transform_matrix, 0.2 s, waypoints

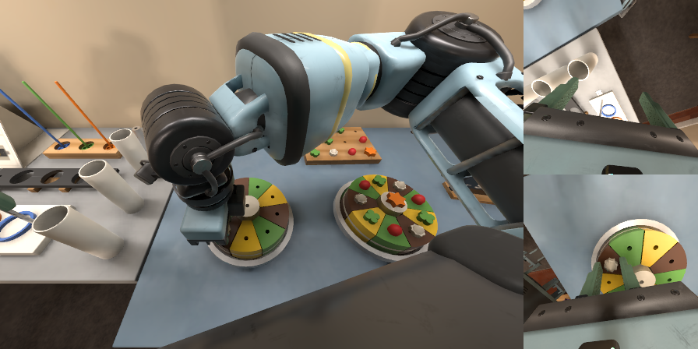R 359 10 72, 0 1 -100, 96 -27 0, 32. L 380 308 194, -1 0 -100, -58 81 0, 110. Base. Head -16 50. Camera 214 -21 381, 62 -18 -77, -28 -96 0
right matrix: 0.274 0.962 -0.002 0.359 0.962 -0.274 0.010 0.010 0.009 -0.005 -1.000 0.072; gripper: 0.032
left matrix: -0.813 -0.583 -0.007 0.380 -0.583 0.813 -0.004 0.308 0.008 0.001 -1.000 0.194; gripper: 0.110
base: 0.000 0.000 0.000
head: -0.281 0.871

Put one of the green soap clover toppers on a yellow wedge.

right matrix: 0.274 0.962 -0.002 0.360 0.962 -0.274 0.010 0.010 0.010 -0.005 -1.000 0.088
left matrix: -0.813 -0.583 -0.007 0.380 -0.583 0.813 -0.004 0.309 0.008 0.001 -1.000 0.194
